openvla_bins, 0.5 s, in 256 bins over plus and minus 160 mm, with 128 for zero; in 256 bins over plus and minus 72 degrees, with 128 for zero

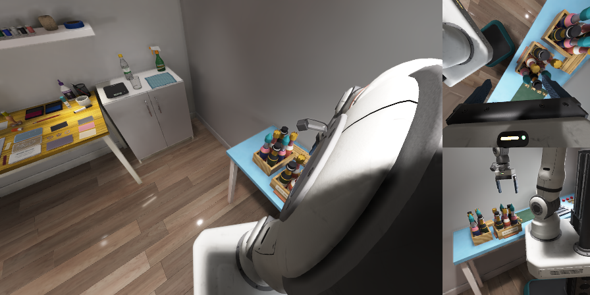R 294 61 508, 0 66 75, 32 -71 62, 110. Base. Head -8 49. Camera 765, 0 -66 -75

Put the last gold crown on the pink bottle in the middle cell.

done
